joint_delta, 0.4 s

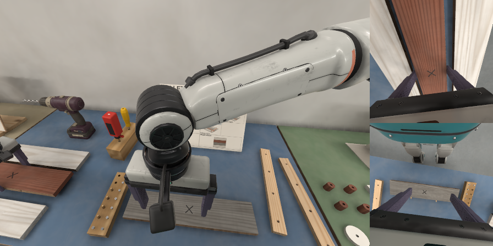R joints 113 8 -100 115 109 -75 109, 294 26 210, 0 0 -100, 12 99 0, 128. L joints 88 63 -122 48 -83 59 -110, 471 683 36, 3 26 -97, -99 14 0, 95. Torso joints 378. Base. Head 0 40. Camera 156 1 576, 77 0 -64, 0 -100 0

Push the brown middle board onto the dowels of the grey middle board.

R500501500501499500501500 L602546486713391570681490 B500500500 E500500
